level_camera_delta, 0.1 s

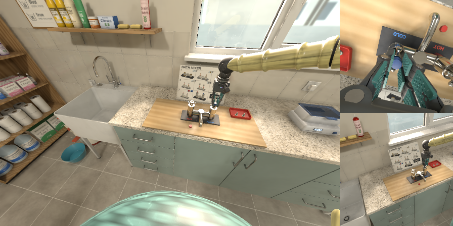R 299 437 604, 0 100 0, -98 0 21, 18. Base. Camera 612, 0 66 75, 100 0 0

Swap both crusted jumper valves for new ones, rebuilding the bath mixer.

R500511500500500500482 B500500500
